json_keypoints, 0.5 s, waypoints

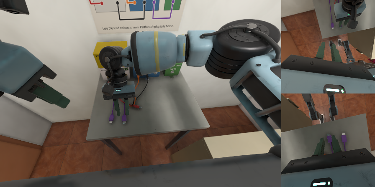R 410 47 59, -46 -2 -89, -3 100 0, 24. L 348 159 252, 15 -6 -99, -41 -91 -1, 21. Base. Head -5 52. Camera 213 -7 425, 61 -5 -79, -9 -100 0
{"right": {"points": [464.2, 49.5, 165.9, 410.3, 25.2, 59.2, 408.9, 69.7, 59.1]}, "left": {"points": [329.2, 166.5, 369.9, 339.2, 140.1, 251.4, 356.1, 178.0, 251.6]}, "base": [0.0, 0.0, 0.000], "head": [-0.088, 0.906]}

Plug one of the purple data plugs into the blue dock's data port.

{"right": {"points": [464.4, 51.4, 120.3, 410.3, 27.1, 13.6, 409.0, 71.6, 13.4]}, "base": [0.1, 0.0, 0.000]}
